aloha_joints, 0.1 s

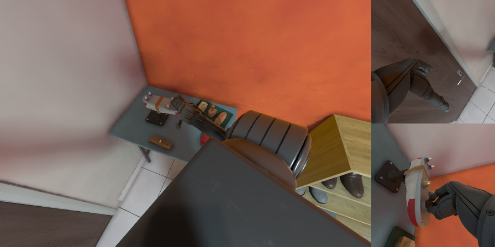R joints -14 28 7 113 -12 -49 11, 466 -433 957, 25 -55 -80, 95 1 30, 0, tips 12 33 103, 20 49 106, 4 32 100, -8 34 48, -18 34 43. L joints 16 147 -2 75 150 -81 -10, 366 432 1553, 0 0 -100, -100 0 0, 81, tips 13 10 103, 18 -89 104, 3 -89 105, -11 -90 102, -24 -88 86. Torso joints 863. Base. Head -50 54. Camera 98 -58 1523, 38 -44 -81, -76 -65 0
[0.278, 2.559, -0.043, 1.306, 2.613, -1.407, -0.182, 1.00, 0.013, 0.010, 0.103, 0.018, -0.089, 0.104, 0.003, -0.089, 0.105, -0.011, -0.090, 0.102, -0.024, -0.088, 0.086, -0.239, 0.490, 0.116, 1.966, -0.211, -0.860, 0.186, 0.00, 0.012, 0.033, 0.103, 0.020, 0.049, 0.106, 0.004, 0.032, 0.100, -0.008, 0.034, 0.048, -0.018, 0.034, 0.043, 0.863, 0.000, 0.000, 0.000, -0.864, 0.946]

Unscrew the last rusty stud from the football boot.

[0.277, 2.558, -0.043, 1.303, 2.613, -1.408, -0.184, 1.00, 0.013, 0.010, 0.103, 0.018, -0.089, 0.104, 0.003, -0.089, 0.105, -0.011, -0.090, 0.102, -0.024, -0.088, 0.086, -0.333, 0.683, 0.107, 1.957, 0.027, -0.665, 0.124, 0.00, 0.020, 0.072, 0.075, 0.013, 0.018, 0.088, 0.002, 0.019, 0.089, -0.008, 0.035, 0.048, -0.018, 0.035, 0.043, 0.863, 0.000, 0.000, 0.000, -0.864, 0.946]
